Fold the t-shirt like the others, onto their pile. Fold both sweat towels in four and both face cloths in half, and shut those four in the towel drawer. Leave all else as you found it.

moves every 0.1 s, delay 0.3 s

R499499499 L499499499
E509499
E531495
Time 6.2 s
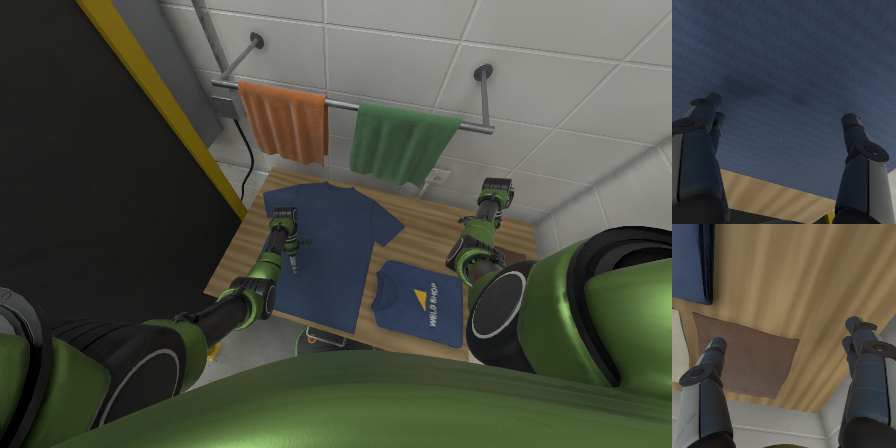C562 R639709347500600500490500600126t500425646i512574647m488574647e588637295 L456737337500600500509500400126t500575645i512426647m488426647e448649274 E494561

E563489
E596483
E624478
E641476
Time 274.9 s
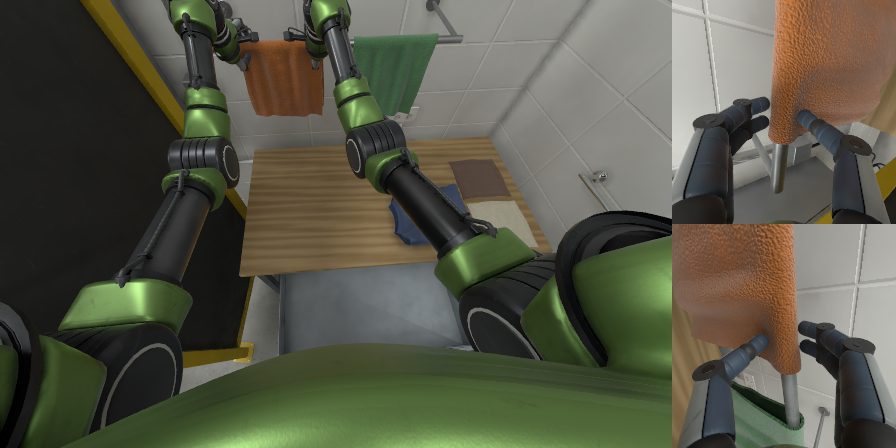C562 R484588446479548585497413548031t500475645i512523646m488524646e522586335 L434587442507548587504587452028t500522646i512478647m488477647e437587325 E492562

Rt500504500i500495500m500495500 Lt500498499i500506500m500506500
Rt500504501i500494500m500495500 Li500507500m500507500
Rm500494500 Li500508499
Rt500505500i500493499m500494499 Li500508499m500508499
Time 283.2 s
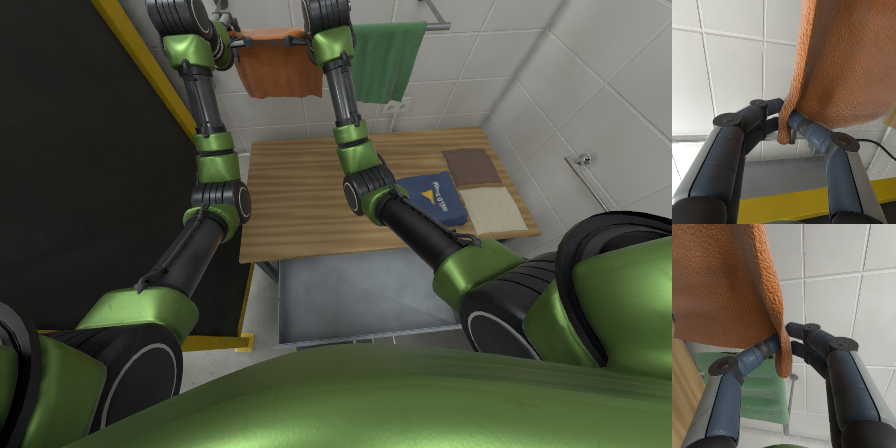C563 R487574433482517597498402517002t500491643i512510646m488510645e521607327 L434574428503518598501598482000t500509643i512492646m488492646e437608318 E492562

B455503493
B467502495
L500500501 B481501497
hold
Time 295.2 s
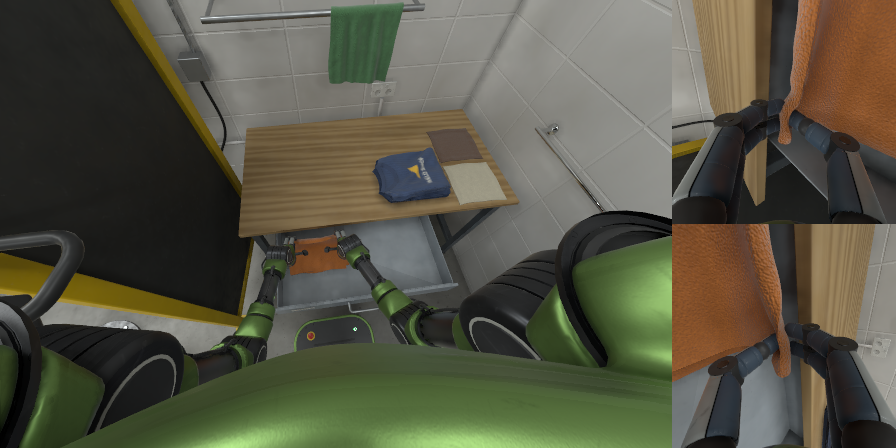C562 R504740357479560578492420559002t500490643i512509645m488510645e552656256 L452740350500559580508580441000t500510644i512493646m488493646e445656238 E492562

R503518477503500501500 L502518477503500500500
R503519477504500500500 L502519477503500500500
R503520478 L502520478503500500500
R503521479502499500500 L503521479
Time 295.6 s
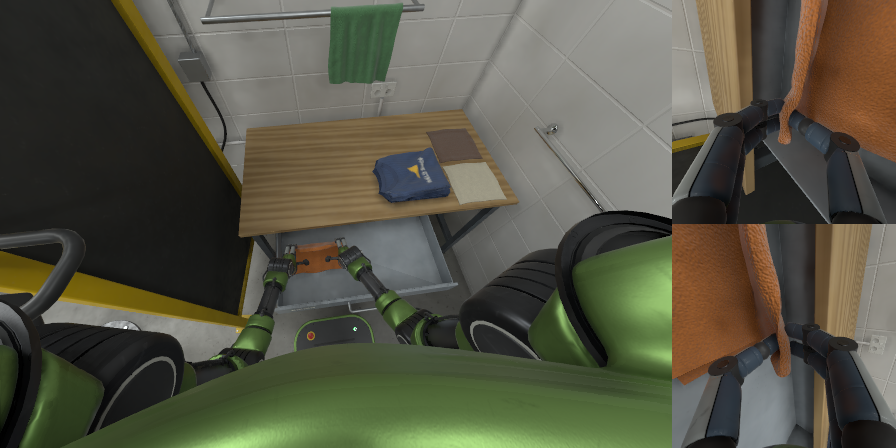C562 R505744349479557580493418557002t500490643i512509645m488510645e555656251 L453744342499556583507583444000t500510644i512493646m488493646e445656231 E492562

R502521481502499501500 L503521481502500500500
R502521483 L503521483
R502516488 L502516487
R501509493 L501509492501500500500
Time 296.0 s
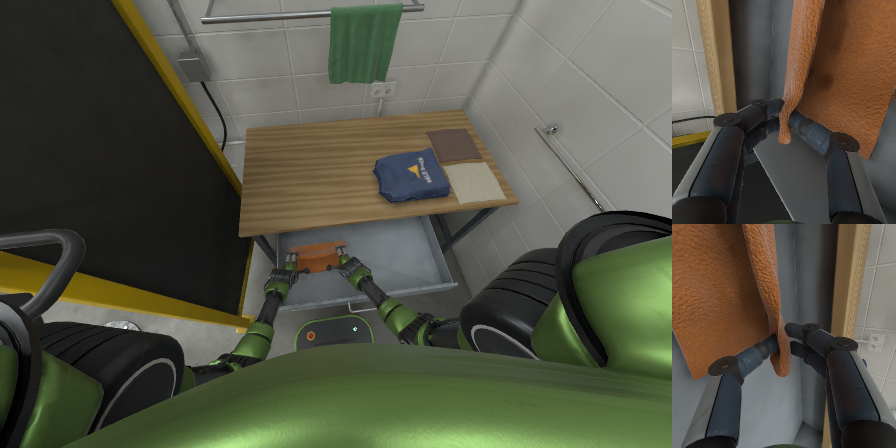C562 R506751342479554582493416554002t500491643i512509645m488510645e556656248 L453751335499554584507584446000t500510644i512493646m488493646e444656228 E492562

hold
L500501498
hold
hold
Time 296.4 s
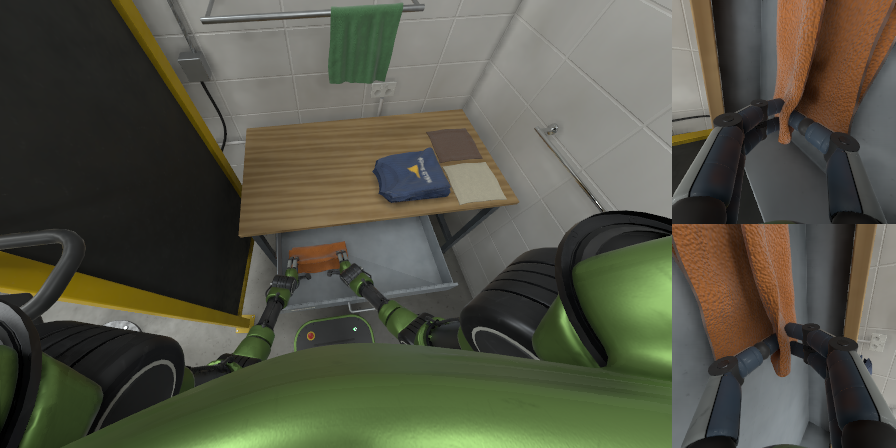C562 R506755339478553582493415553002t500491643i512509645m488510645e556656248 L454755332499553585507585447000t500510644i512493646m488493646e444656228 E492562

R501500495 L501499496
R502500491 L501500492
R502501487 L502500488
R502500486501501499500 L502500486
R502501485 L502500486
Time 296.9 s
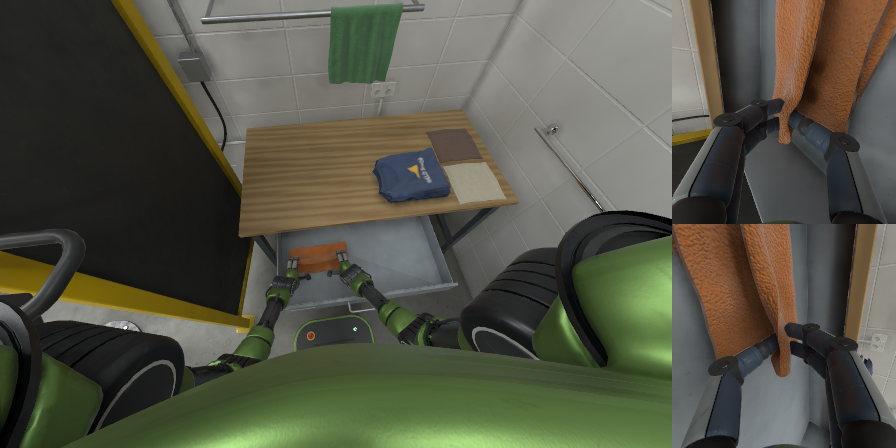C562 R507755338478553582493416553002t500491643i512509645m488510645e557656248 L454755331499553585507585447000t500510644i512493646m488493646e444656227 E492562

R503501485 L502500487
L501500490
R501500494
hold
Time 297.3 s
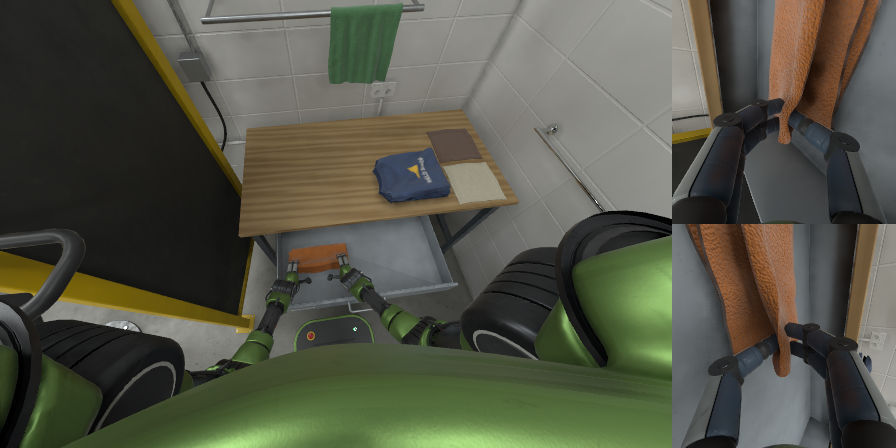C562 R507756334479553582493415553002t500491643i512509645m488510645e559656246 L455756327499553585507585447000t500510644i512493646m488493646e443655224 E492562

hold
hold
hold
hold
hold
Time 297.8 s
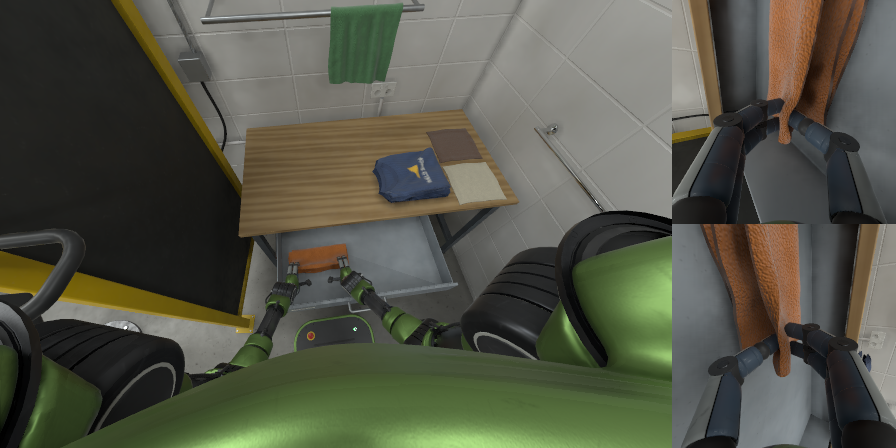C562 R507756333479553582493415552002t500491643i512509645m488510645e559656245 L455756326499553585507585448000t500510644i512493646m488493646e443655223 E492562

L500500498
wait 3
R500499499 L501499499i500511495
R500499498t500506497i500496498m500496498 L501498499t500494497i500505497m500505498
R500498498t500495500i500506500m500505500 L501498498t500504500i500494499m500494500
R500498498t500487502i500512501m500511501 L500498498t500511502i500487500m500487501
R500498498t500486502i500513501m500512501 L500498497t500513502i500487501m500486501
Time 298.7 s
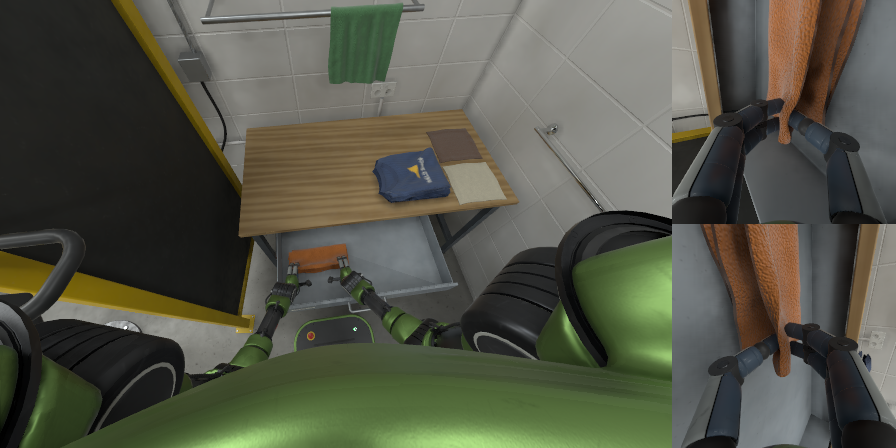C562 R507756333479553582493415552002t500490643i512509645m488510645e560656245 L455756326499553585507585447000t500510644i512492646m488493646e443655223 E492562

R501498498t500489502 Lt500511502i500490501
Rt500496501i500504501 L500498498t500505500m500496500
Lt500501500i500499500
R500499499
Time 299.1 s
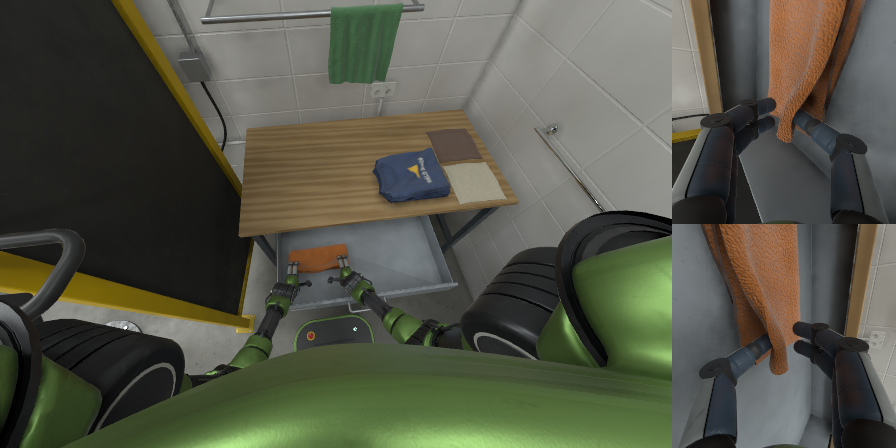C562 R507755332479553582493415552024t500479645i512520646m488520646e560656245 L455755325499553585507585447022t500520645i512481646m488481647e442655222 E492562

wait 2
R500498492498499500500 L501498493498500500500
R501497486496499500500 L502497487496500500500
R502495481494499500500 L503496481494500500500
R503494479494499500500 L503494480494500499500
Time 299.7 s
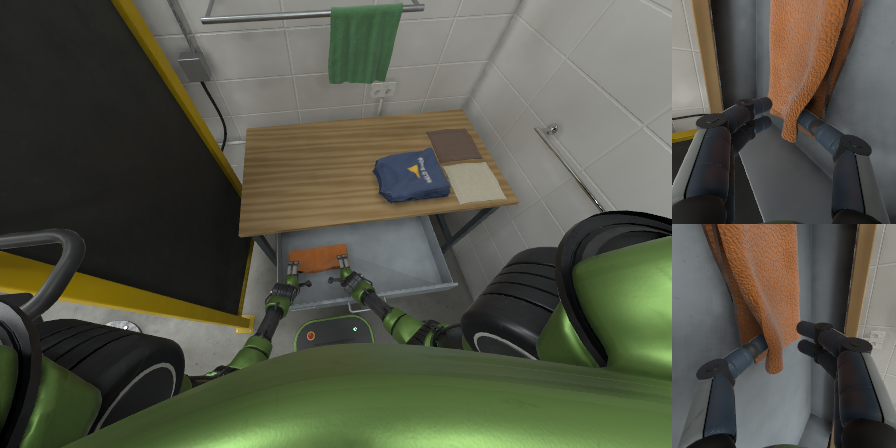C562 R508755332479553582493415553028t500477646i512522647m488522646e560656244 L455755325499553585507585447027t500523645i512479647m488479646e442655222 E492562

R503491479493500500500 L503491479493500499500
R502488481493500499500 L503488481493500499500
R502485484493500499500 L502485484493500499500
R501483488494500499500 L502483487494500499500
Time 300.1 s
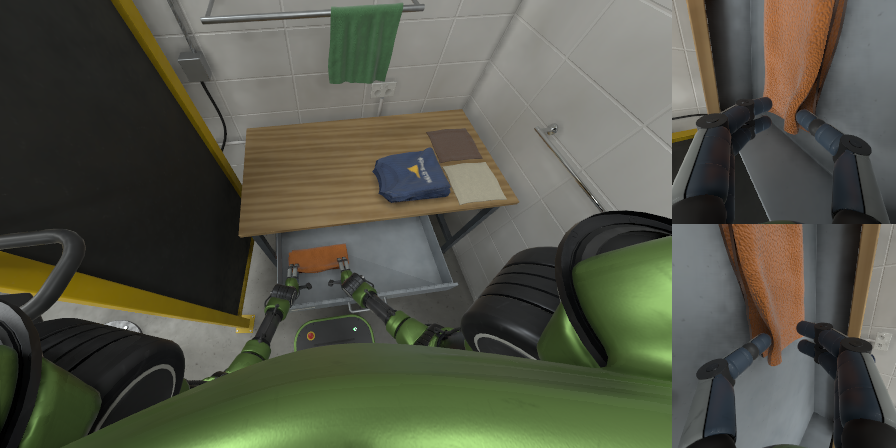C562 R508754327479557579492418557028t500477646i512522647m488522646e563655241 L455754320499557582507582443027t500523645i512479647m488479646e441654218 E492562

R501482490 L501482490
R501481493497500500500 L501481493497500500500
R501480494498500500500 L501480495498500500500
R501478496498500500500 L501478496498500500500
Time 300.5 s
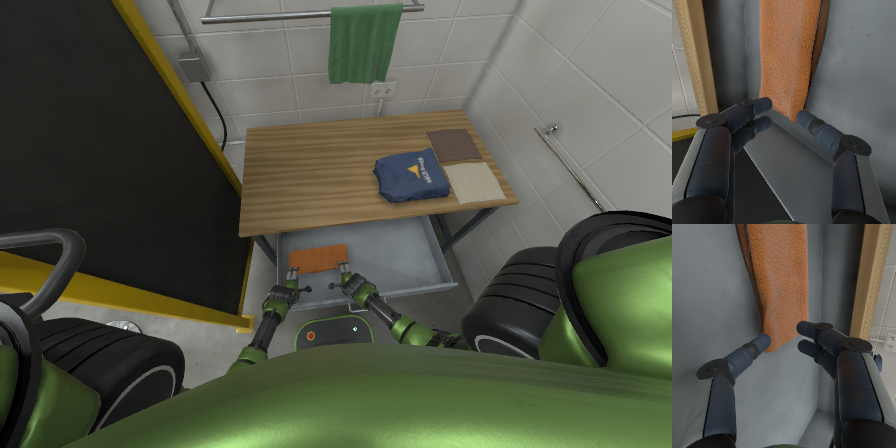C562 R509750322479563575492423563028t500477646i512522647m488522646e567654237 L456750315500563578508577437027t500523645i512479647m488479646e440653213 E492562

R500476497498500500500 L500476497498500500500
R500476498 L500476497
R500482498 L500482498
hold
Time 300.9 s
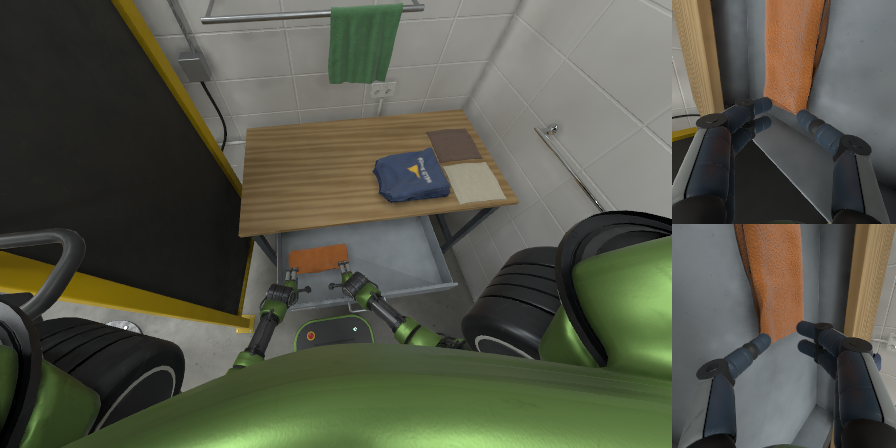C562 R509743320479565573491425565028t500477646i512522647m488522646e570653234 L456743313500566575509575435027t500523645i512479647m488479646e439652208 E492562

hold
hold
hold
R500482511504500500500t500496500i500504500m500504501 L500482511504500500500t500504500i500495500m500495500
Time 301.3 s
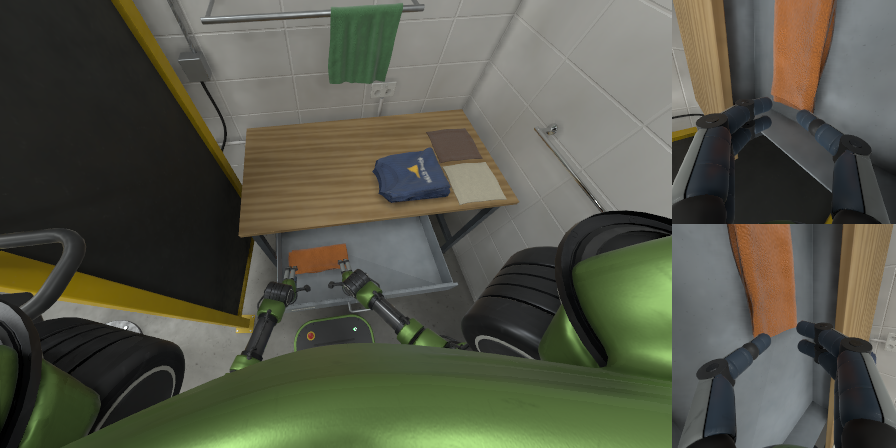C562 R509738320479566572491425566028t500477646i512522647m488522646e571653233 L456738313500566575508574434027t500523645i512479647m488479646e438651206 E492562

R500464522507500501500t500492500i500509500m500508501 L500464522507500501500t500509500i500491500m500490500
R500449532511500501500m500508500 L501449531511500501500i500491500m500491500
R500443535512500501500 L501443535512500501500
R500442537513500501500 L501442536513500501500
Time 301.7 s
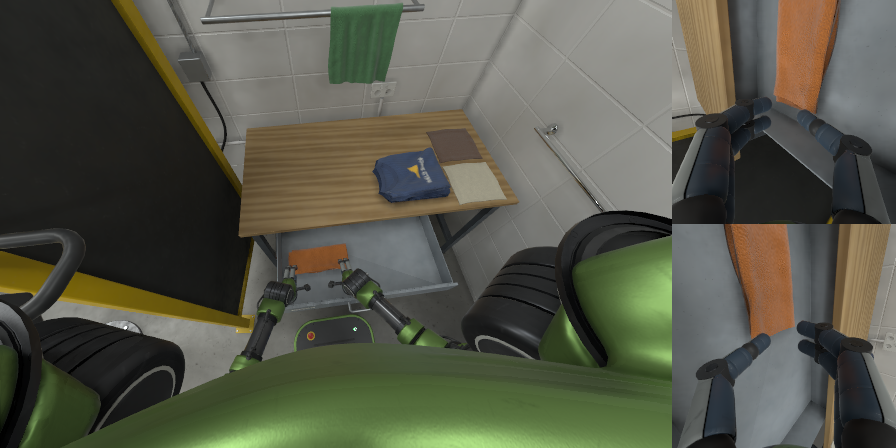C562 R509735321479565573491424565031t500475646i512523647m488524647e571653232 L457735314500565576508576435030t500524645i512477647m488477646e438651206 E492562

R499441538513500501500m500501500 L500442538513500502500
R499442539512500501500 L500442539512500502500
R499442539512500501500 L500442539511500502500
R499442539510500501500 L500442540510500501500
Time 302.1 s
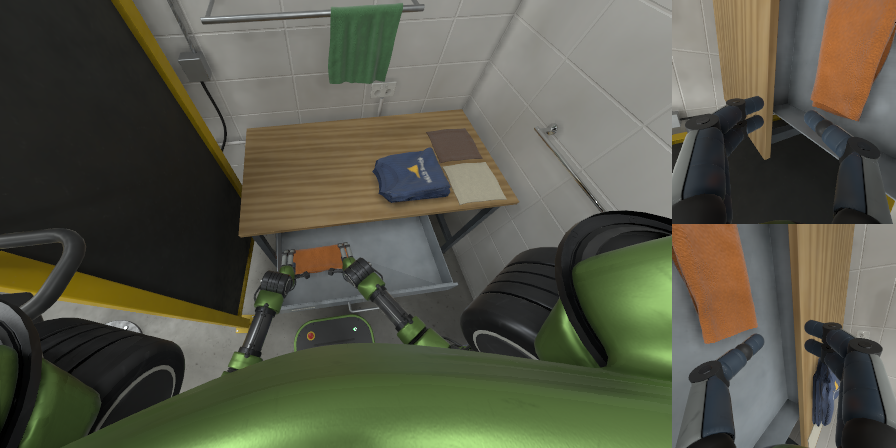C562 R509718332478555580492417555045t500469646i512531647m488530647e571652231 L457718325500555583508583445045t500531645i512470647m488470646e439651206 E492562

R498442540510500501500 L499442539509500501500
R498442540509501501500 L499442540509500501500
R498443540508501501500 L499442540509500501500
R498443541508501501500 L499443541508500501500
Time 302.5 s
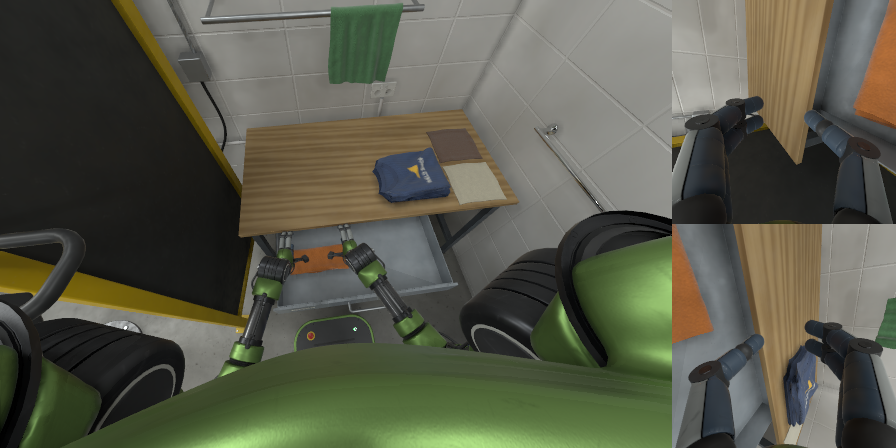C562 R508697346477544587493410544045t500469646i512531647m488531647e566654233 L457698339499544590506590456045t500531645i512470647m488470646e440653212 E492562

R498443541508500501500 L499443541508500501500
R498443541508500501500 L499443542508500501500
R498443541508500501500 L499443542508500501500
R498444542508500501500 L499443542508500501500
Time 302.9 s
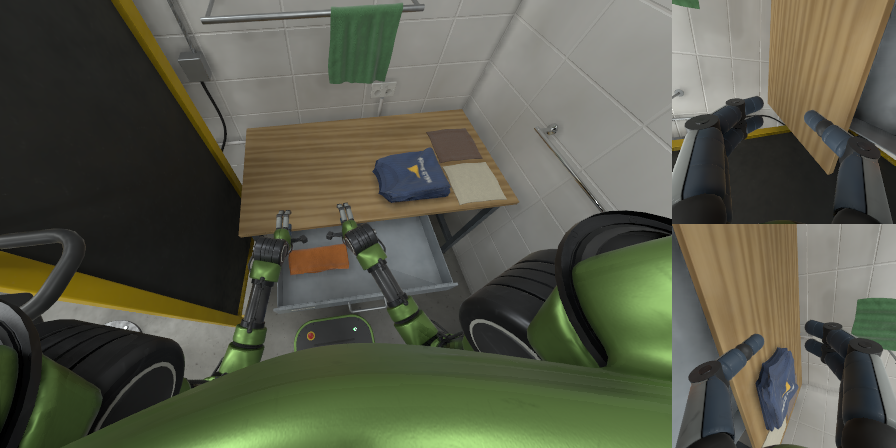C562 R508682357477537590494407537045t500469646i512531647m488531647e562655238 L456682351499537593505593463045t500531645i512470647m488470646e442655219 E492562

R498444542507500501500 L498444542507500501500
R498444542506500501500 L498444542506500501500
R497444543 L498444543
R497444543503500501500 L498444544
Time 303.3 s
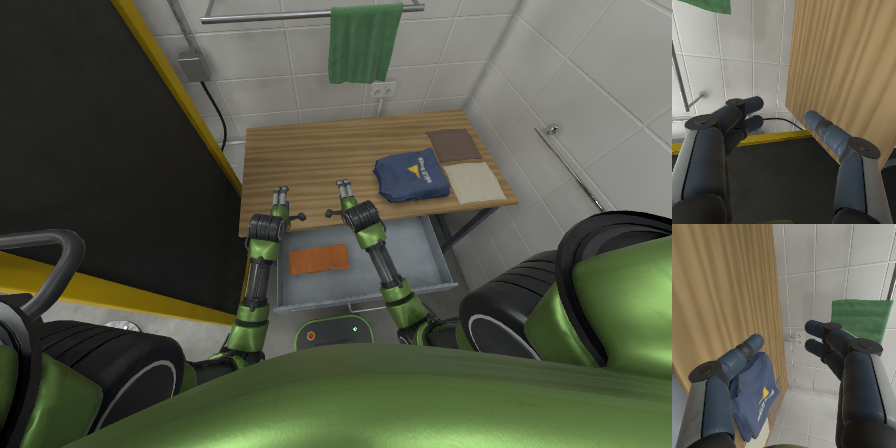C562 R507662372477529593495404528045t500469646i512531647m488531647e554656251 L456662366498529596504596472045t500531645i512470647m488470646e445656236 E492562

R497445544 L498445544502500500500
R497445544502500500500 L498445544502500500500
R497445545502500500500 L498445544
R497444544502500500500 L498445544502500500500
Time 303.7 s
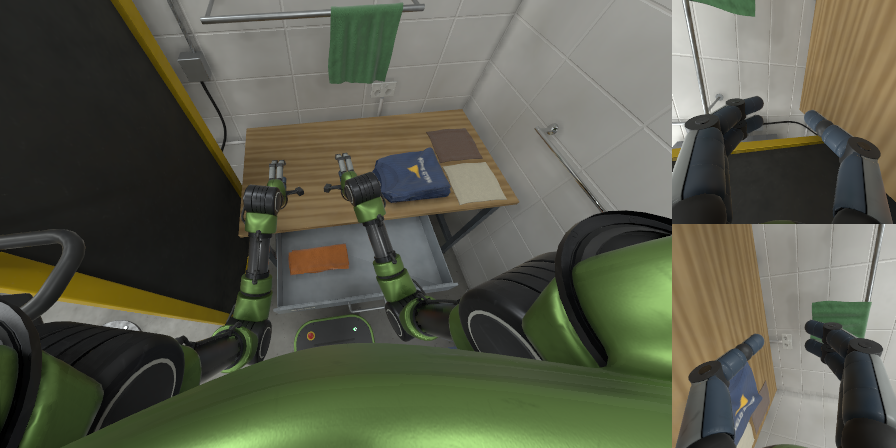C562 R506647384476525594496403525045t500469646i512531647m488531647e549655263 L455647378498525597503597475045t500531645i512470647m488470646e447655249 E492562

R497445544 L498445544
R497445544502501500500 L498445545502500501500
R497445545502500500500 L497445545
R497445545 L497445545
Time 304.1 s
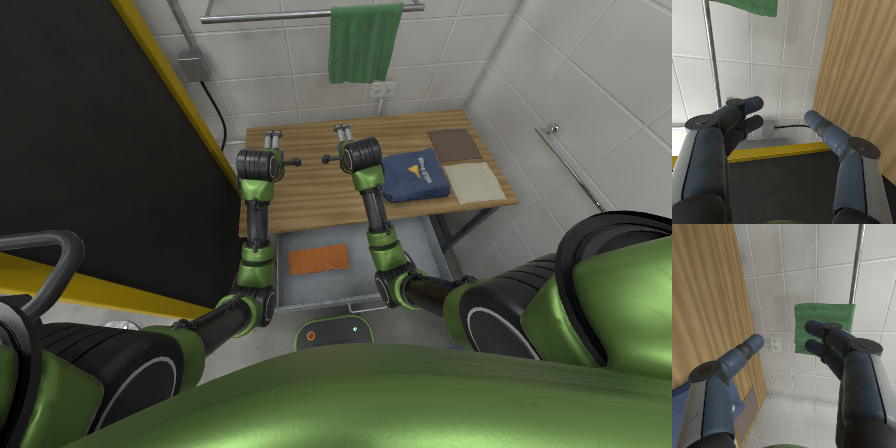C562 R505630399476523594496403523045t500469646i512531647m488531647e543650281 L455630392498524597503597476045t500531645i512470647m488470646e448650268 E492562

R497445545 L497445544
R496445545499499500500 L497445544499500499500
R496445544497499500500 L497445544497501499500
R496444544495498500500 L497444545496502499500
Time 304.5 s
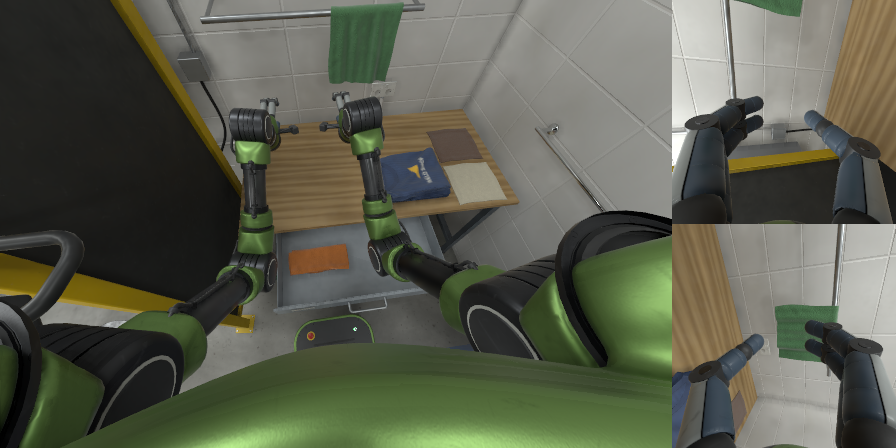C562 R504611415476522595496402522045t500469646i512531647m488531647e537638303 L454611408498522597502597478045t500531645i512470647m488470646e449637291 E492562

R497444545494498500500 L496444545495502499500
R496444545494498500500 L496444545494502498500
R496447542494498500500 L496447542494502498500
R498461530 L497461530496501499500
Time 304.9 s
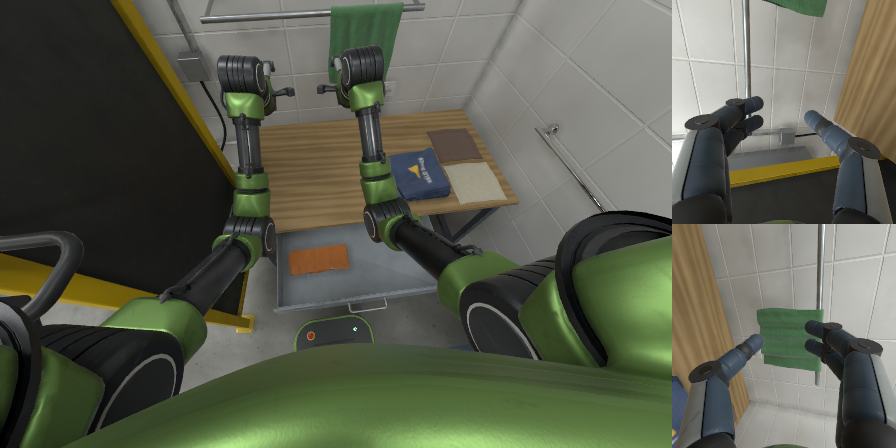C562 R502595429475526593496403526045t500469646i512531647m488531647e534621320 L453595422500526597503597474045t500531645i512470647m488470646e449621308 E492562

R499477516 L499477515
L500490504
R500495499
hold
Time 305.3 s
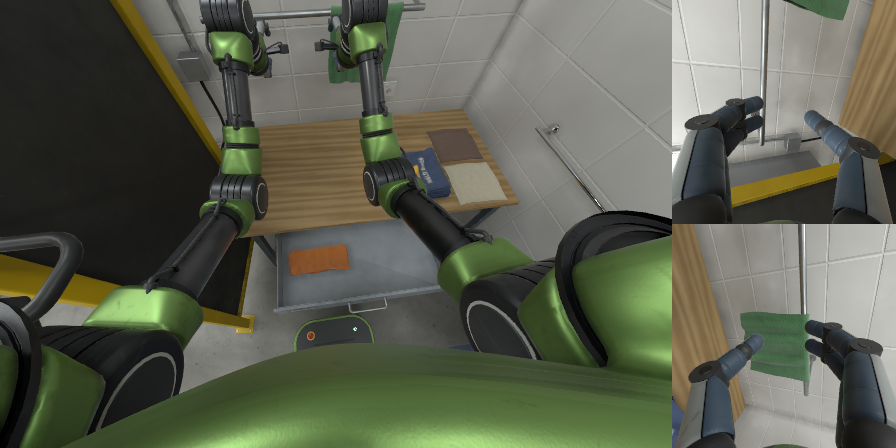C562 R501582440473531591495405531045t500469646i512531647m488531647e532604331 L452582433501531595504595469045t500531645i512470647m488470646e448603319 E492562

hold
hold
hold
B502498500
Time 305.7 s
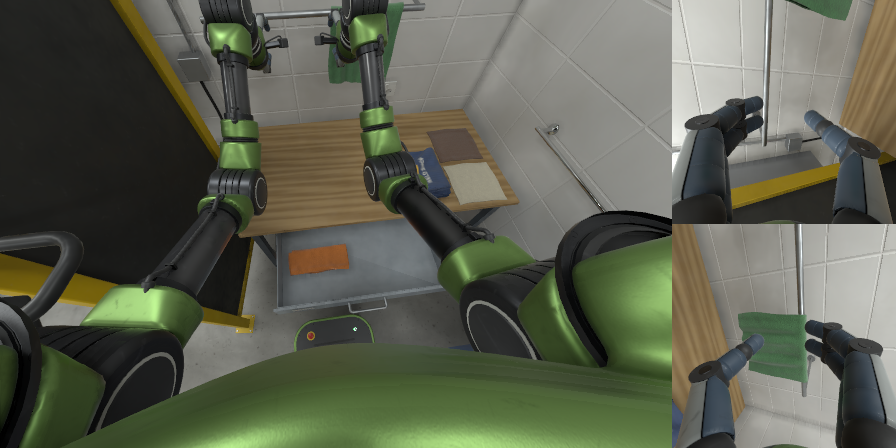C562 R501581441473531591495405531045t500469646i512531647m488531647e532603332 L452581434501531595504595469045t500531645i512470647m488470646e448602320 E492562

B506491500
B513482500
B520473500
B527464500
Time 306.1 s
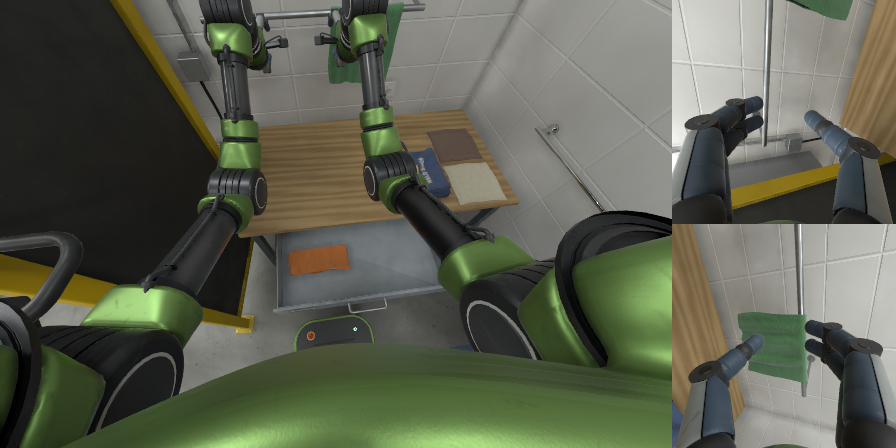C562 R501581441473531591495405531045t500469646i512531647m488531647e533603332 L452581434501531595504595469045t500531645i512470647m488470646e449602320 E492562

B532457500
B535451500
B538448500
B539446501
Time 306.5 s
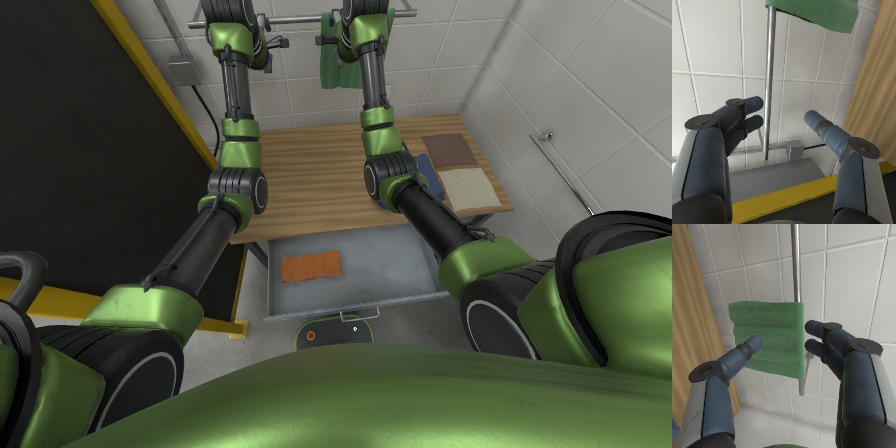C562 R502581442474531591495405531045t500469646i512531647m488531647e532603331 L453581435501531595504595469045t500531645i512470647m488470646e448602319 E492562

B539447501
B537449500
B535452500
B532457500
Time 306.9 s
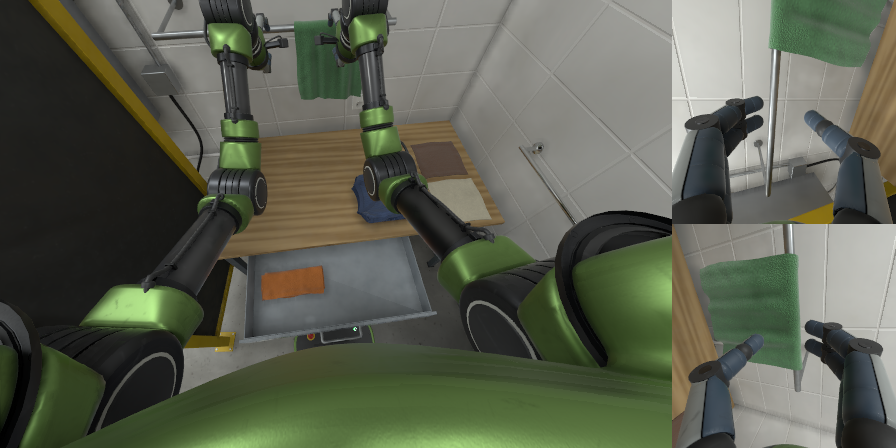C562 R501581441473531591496405531045t500469646i512531647m488531647e532603331 L452581434501531595504595469045t500531645i512470647m488470646e448602320 E492562

B527464500
B520472500
B513481500
B507491500
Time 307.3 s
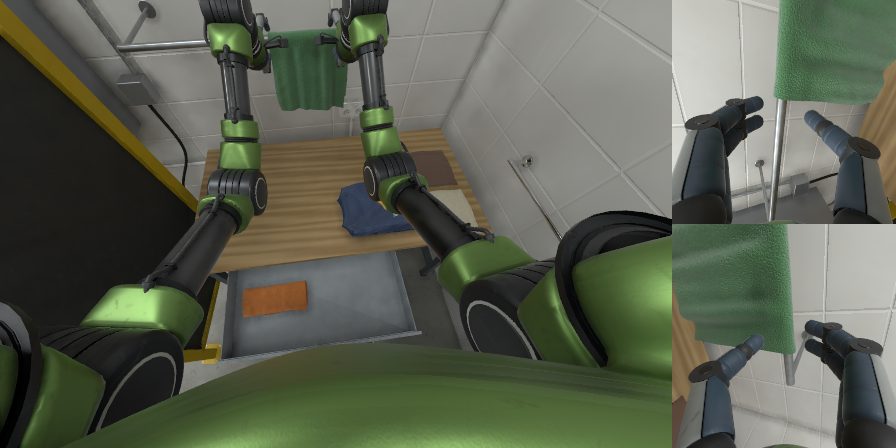C563 R501581440473531591496405531045t500469646i512531647m488531647e530603329 L452581434501531595504595469045t500531645i512470647m488470646e446602317 E492562

hold
hold
hold
hold
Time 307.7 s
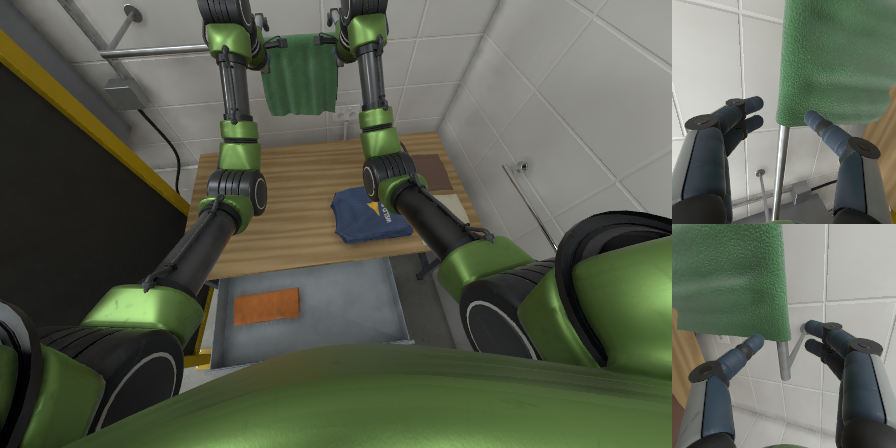C563 R501581440473531591496405531045t500469646i512531647m488531647e530603330 L451581433501531595504595469045t500531645i512470647m488470646e447603318 E492562

hold
hold
hold
hold
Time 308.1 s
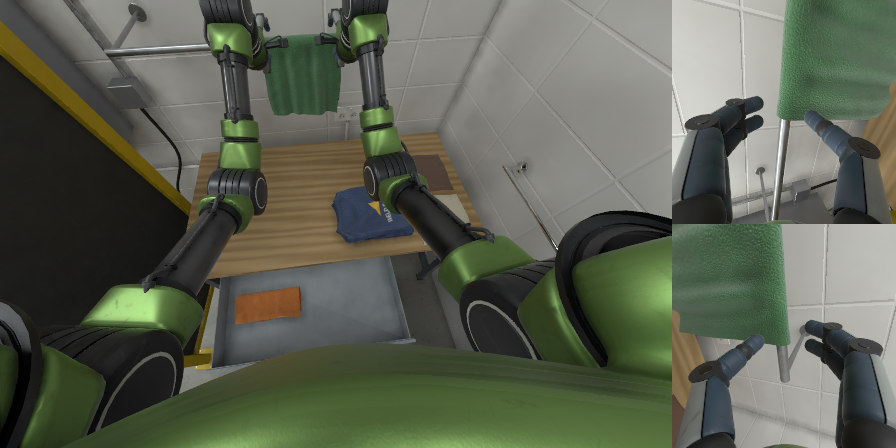C562 R501581441473531591495405531045t500469646i512531647m488531647e533603332 L452581434501531595504595469045t500531645i512470647m488470646e449602320 E492562

hold
hold
hold
hold
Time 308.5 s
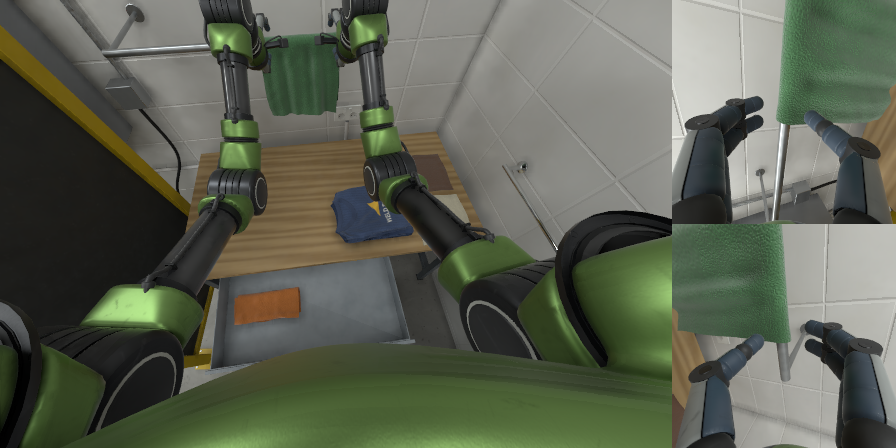C562 R501581441473531591496405531045t500469646i512531647m488531647e532603331 L452581434501531595504595469045t500531645i512470647m488470646e448602320 E492562

hold
R499501504498500500500 L499500504498500500500
R496503509496500499500 L497501509496500499500
R494504514494500499500 L495503514494500499500
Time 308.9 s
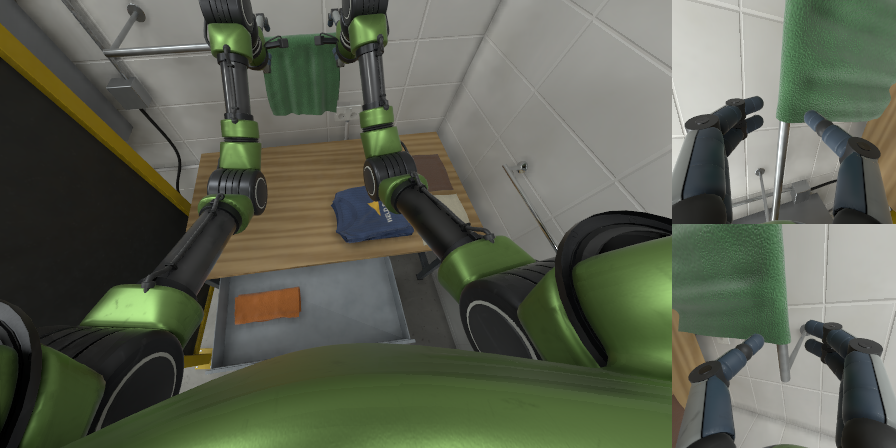C562 R501581441473531591496405531045t500469646i512531647m488531647e532603332 L452581434501531595504595469045t500531645i512470647m488470646e448602320 E492562

R494506516493500499500 L494505516493500499500
R495506517492501499500 L495505517493500499500
R496507517492501499500 L496505517493500499500
R497507516493500499500 L497506516493500499500
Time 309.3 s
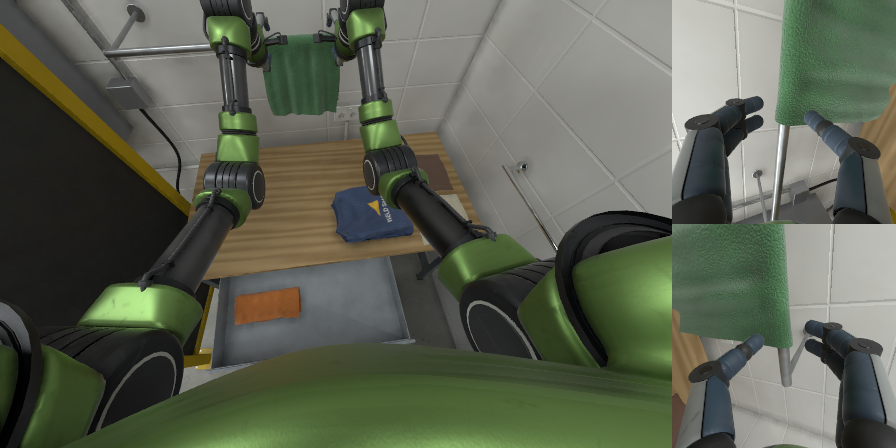C562 R500582444474535590495406535045t500469646i512531647m488531647e532600333 L451582437501535594505593465045t500531645i512470647m488470646e448599322 E492562

R498507515494500499500 L498507515493500499500
R498508515494500500500 L498507515494500499500
R498507515494500500500 L498507515494500499500
R498506510 L498506510
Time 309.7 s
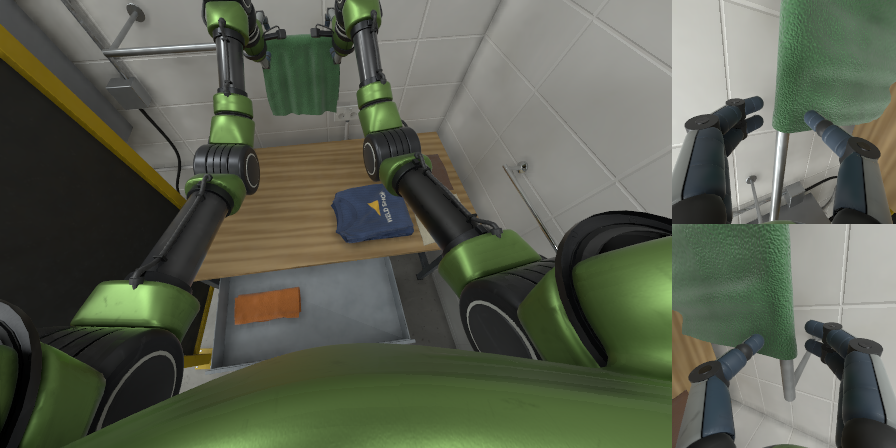C562 R499585450475543586494410543045t500469646i512531647m488531647e531589337 L450585444502543590506590457045t500531645i512470647m488470646e447588325 E492562

R499503505
hold
L500499498
hold
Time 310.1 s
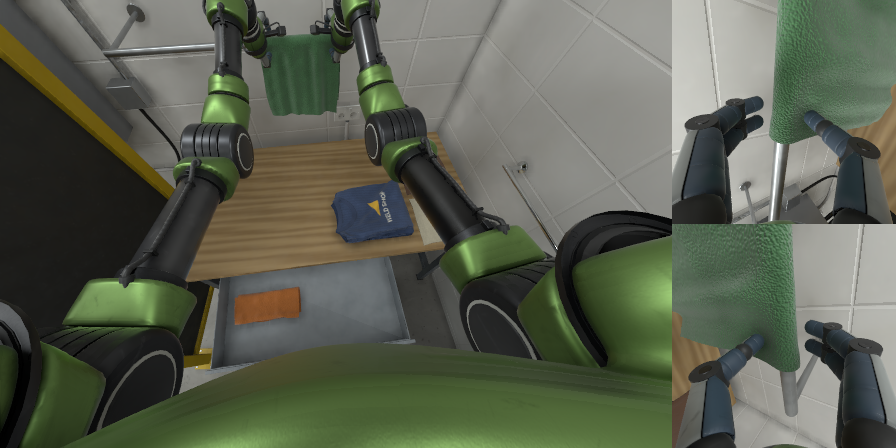C562 R498588455475548584494413548045t500469646i512531647m488531647e531581339 L449587448502548588507588452045t500531645i512470647m488470646e446579327 E492562

hold
hold
hold
R501499497 L500499497
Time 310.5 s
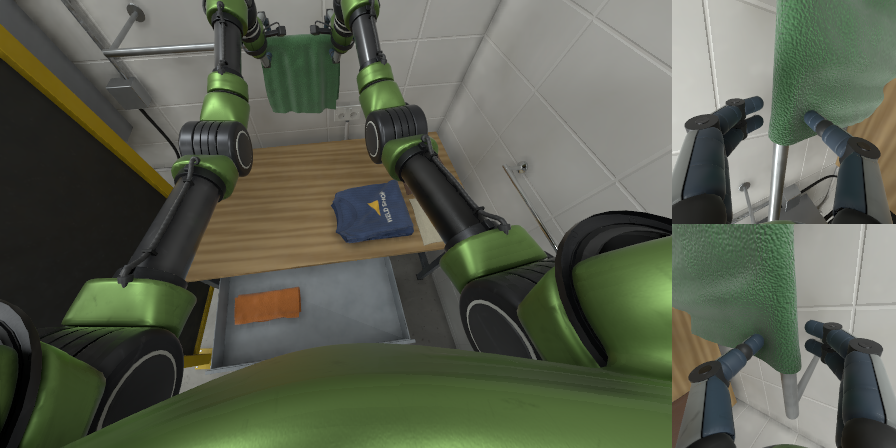C562 R498588455475548584494413548045t500469646i512531647m488531647e531580339 L449587448502548588507587452045t500531645i512470647m488470646e446579327 E492562

R501498496
L500499496
hold
R500499497
